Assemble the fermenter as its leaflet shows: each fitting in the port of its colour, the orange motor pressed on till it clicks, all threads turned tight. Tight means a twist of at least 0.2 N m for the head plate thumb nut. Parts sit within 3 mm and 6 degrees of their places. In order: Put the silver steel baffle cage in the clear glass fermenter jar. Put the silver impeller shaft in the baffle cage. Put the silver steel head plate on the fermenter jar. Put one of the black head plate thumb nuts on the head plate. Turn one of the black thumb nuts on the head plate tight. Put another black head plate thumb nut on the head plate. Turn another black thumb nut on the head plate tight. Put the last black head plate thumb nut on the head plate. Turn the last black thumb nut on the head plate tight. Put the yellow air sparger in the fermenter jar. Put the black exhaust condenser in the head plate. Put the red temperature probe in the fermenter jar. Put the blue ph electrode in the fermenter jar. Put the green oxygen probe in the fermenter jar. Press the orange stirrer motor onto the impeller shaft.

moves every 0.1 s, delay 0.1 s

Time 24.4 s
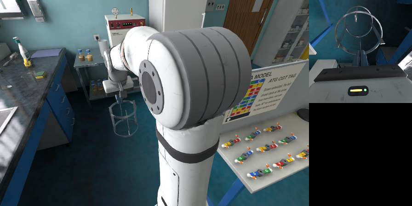C537 R462601381487595527411501454001e510520287 E469537

B527463461
B521463464
B517461474
B512460482
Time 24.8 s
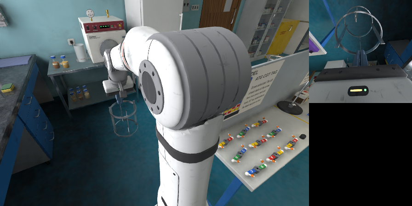C537 R462600381487595527411501454001e510520286 E469537

R500500499 B507460489
B504458499
B501458507
B503458509
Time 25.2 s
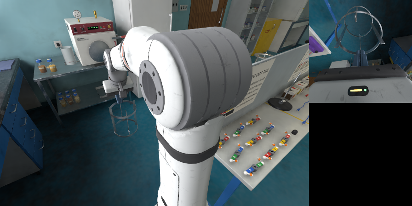C537 R462601381487595527411500454001e511520285 E469537

B508458508
R499500501 B514459510
B520459514
B525460517
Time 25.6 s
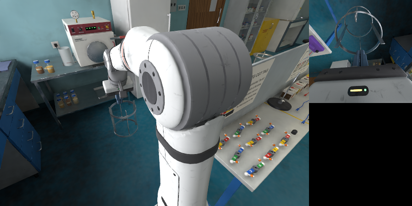C537 R461601381487595527411501454001e510520286 E469537

B531460517
B536461517
B540461518
B544462518
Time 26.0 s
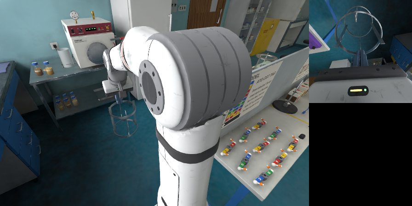C537 R461600381487595527411501454001e509520287 E469537

B548463518
B551463518
B554464518
B556465519
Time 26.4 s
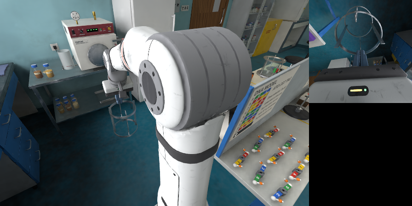C537 R461600381487595527411501454001e509520287 E469537

B558466519
B559466519
B559467519
B559468518
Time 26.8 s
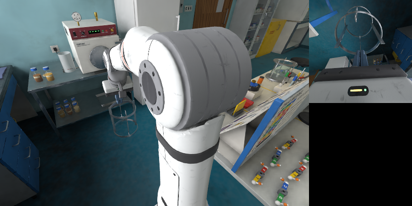C537 R461601381487595527411501454001e509520287 E469537

R500499499 B558469518
B557469518
B555470519
B553471519
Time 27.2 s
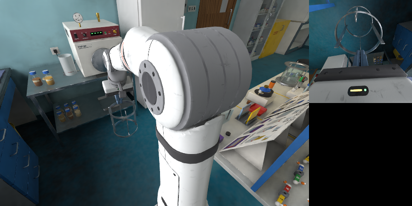C537 R461600381487595527411501454001e509520287 E469537

B551471519
B548472519
B543473519
B539473519
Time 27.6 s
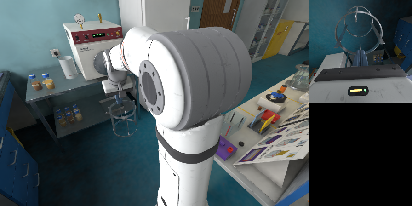C537 R461601381487595527411501454001e510520286 E469537

B535473519
B531474519
B526474519
B520474519
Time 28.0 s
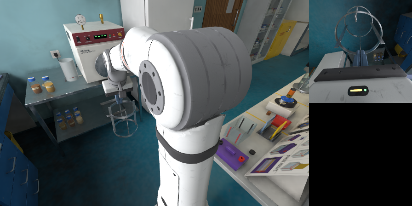C537 R461601381487595527411501454001e510520286 E469537

B515474519
B509475519
hold
hold
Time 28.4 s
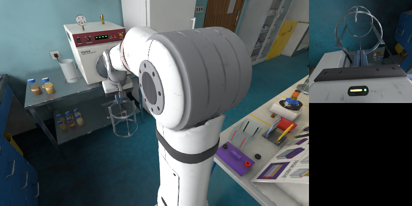C537 R461601381487595527411501454001e511520284 E469537

hold
hold
hold
hold
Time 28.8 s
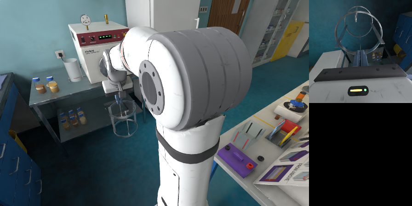C537 R461601381487595527411501454001e511520284 E469537

hold
hold
B500500500
E489500
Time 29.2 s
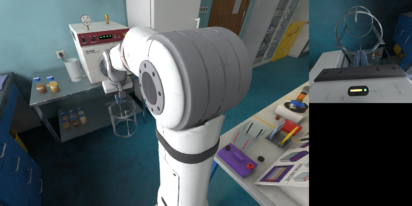C537 R461600381487595527411501454001e510520285 E469537

E463500
E429500
E396500
E375500
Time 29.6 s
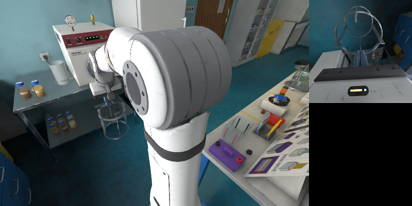C537 R436600372482595524420501440001e500520286 E459537

E368500
E378500
E404500
E440500
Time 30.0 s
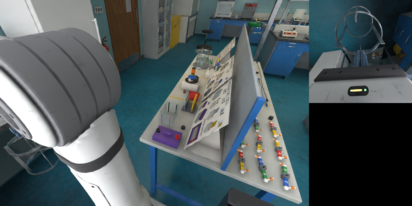C537 R371600318473595512462501408001e471520277 E429537

hold
hold
hold
hold
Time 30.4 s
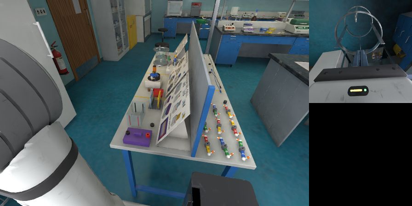C537 R359600298471595508476501403001e463520272 E420537

hold
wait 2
B505500500
B512500500
B521500500
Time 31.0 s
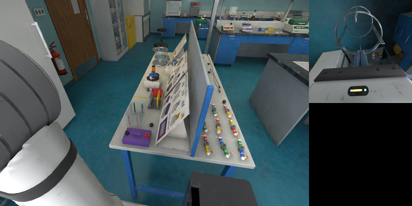C537 R358600298471595508476501403001e462520272 E420537

B529500500
B537500500
B543500501
B548500501
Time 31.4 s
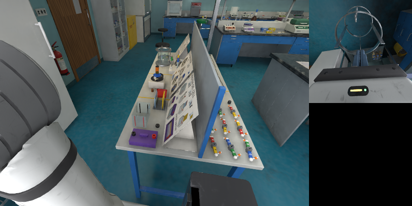C537 R358600298471595508476501403001e461520272 E420537

B551500501
B553500501
B552500501
B550500501
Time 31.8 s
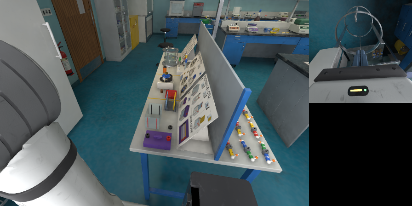C537 R359600298471595508476501403001e461520272 E420537

B547500502
B542500502
B535500502
B527501502
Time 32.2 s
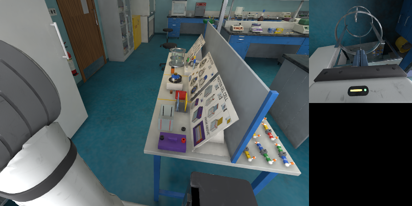C537 R359601298471595508476501403001e462520272 E420537

B518501502
B509501502
B504501499
B505500494
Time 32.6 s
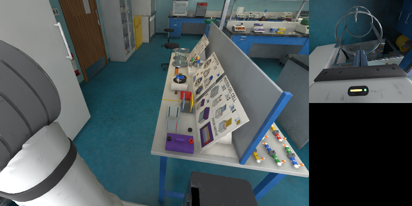C537 R359601298471595508476501403001e463520272 E420537

B509500485
B514500474
R500500501 B519500463
B523499453
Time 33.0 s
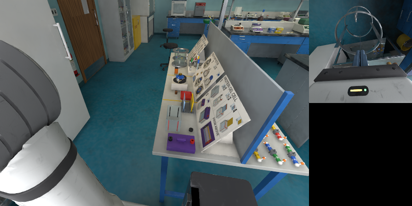C537 R358600298471595508476501403001e462520272 E420537

B527499445
R500499501 B532498437
B536497429
B540497422
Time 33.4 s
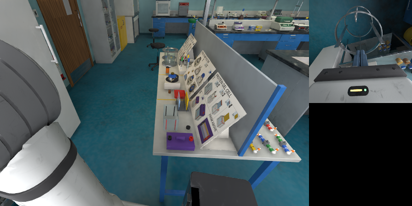C537 R359600298471595508476501403001e461520273 E420537

B543496414
R501499500 B548493408
B548494404
B550492399
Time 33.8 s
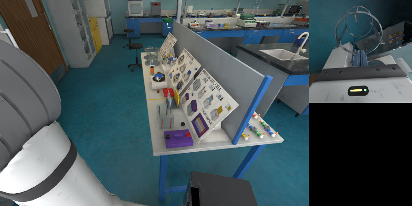C537 R359601298471596507476500403001e462520272 E420537

B554488405
B554489408
R501499497 B551491406
B558484416
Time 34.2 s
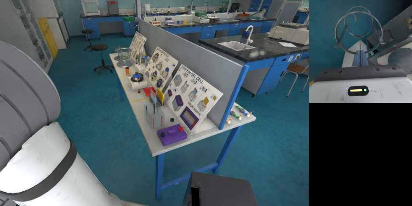C537 R359600299471595508476501403001e460520275 E420537

B558484416
B558486412
B562481415
B561481413
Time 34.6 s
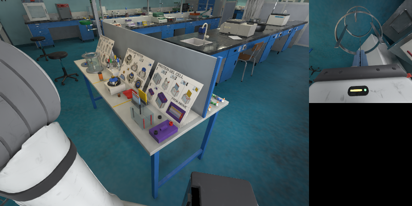C537 R358599299470595508476501403001e459519275 E420537

B556484412
B558479421
B555477424
B549479422
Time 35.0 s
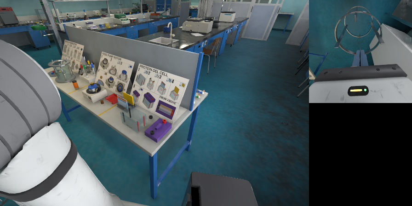C538 R359601298471596507476500403001e462520271 E420537

B548475429
B545472435
B540473433
B537471441
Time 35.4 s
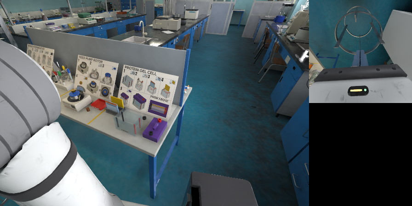C537 R359601298471596508476500403001e462520272 E420537

B534468450
B528468452
B524467459
B520465468
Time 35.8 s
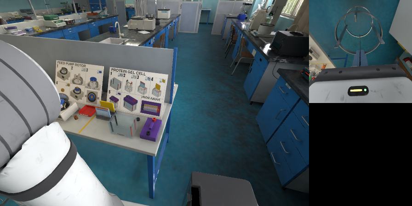C537 R359600298471595508476501403001e462520273 E420537

B515464473
R501499498 B510463482
B506462493
hold
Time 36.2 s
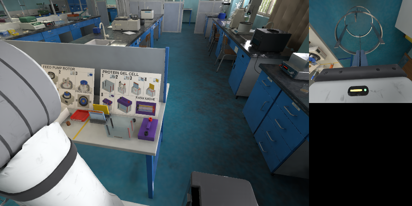C537 R359601298471595508476500403001e463520272 E420537

R501499499 B500461508
B501462505
B504462502
B507462502
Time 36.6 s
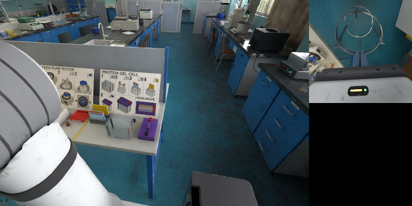C537 R359600298471595508476501403001e463520272 E420537

B511462507
B514462512
B517462515
B520463517
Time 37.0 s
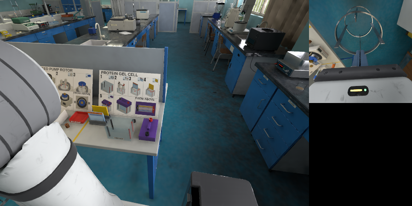C537 R359601298471595508476501403001e462520272 E420537

B523463517
B526463517
B528464518
B530464518
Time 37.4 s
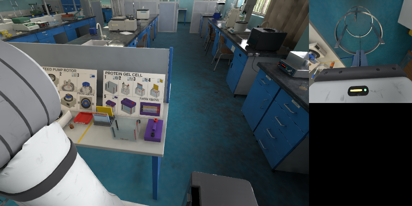C537 R359600298471595508476501403001e462520272 E420537

R500499499 B533464518
B536465518
B538465518
B540466518
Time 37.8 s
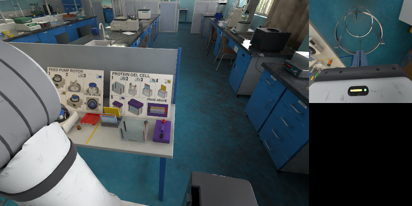C537 R359600298471595508476501403001e461520272 E420537

B542466518
B544467518
B546468518
B548468518
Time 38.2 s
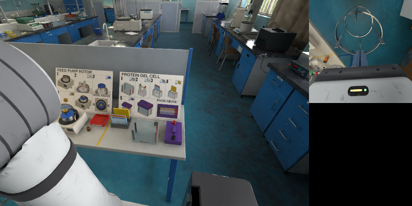C537 R358600298471595508476501403001e461520272 E420537

B550469518
B551470518
B552470518
B554471518
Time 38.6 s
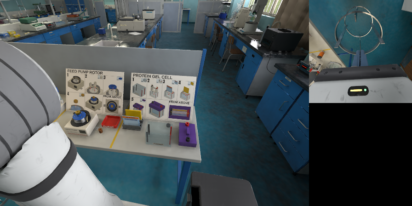C537 R359600298471595508476501403001e461520272 E420537

B556472518
B557473518
B558473518
B559474518
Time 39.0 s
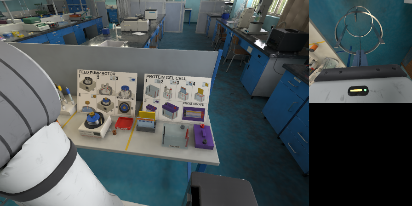C537 R358600298471595508476501403001e460520272 E420537

B559475518
B560476518
B561476518
B561477518
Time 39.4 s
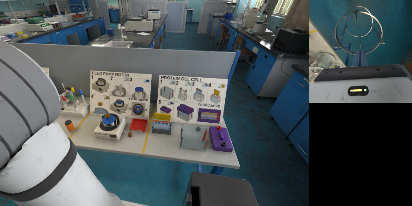C537 R358600298471595508476501403001e460520272 E420537

B562478518
B562479519
B562480519
B562481519
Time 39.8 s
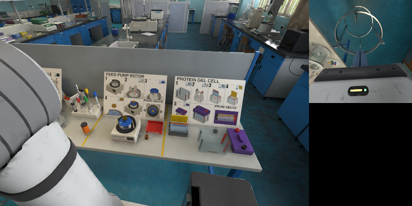C537 R359601298471595508476501403001e460520272 E420537

B562481518
B561482518
B561483518
B560484519
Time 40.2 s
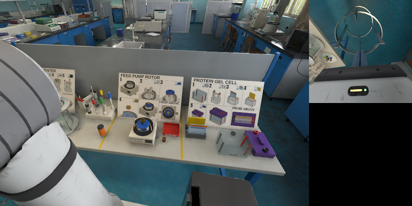C537 R359600298471595508476501403001e460520272 E420537

B560485519
B559485519
B558486519
B557487519
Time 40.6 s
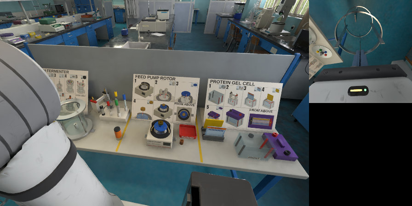C537 R359601298471595508476501403001e460520272 E420537

B556488519
B554488518
B553489518
B552490519
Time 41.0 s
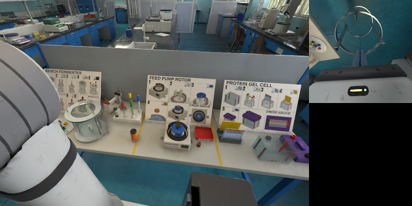C537 R359600298471595508476501403001e461520272 E420537

B550490519
B548491519
B546492519
B545492519
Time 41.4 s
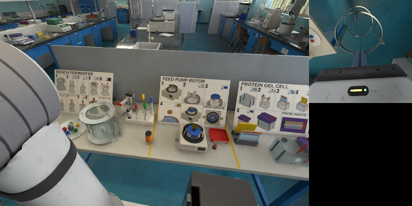C537 R358600298471595508476501403001e461520272 E420537

B543493519
B540493519
B538494518
B536494518
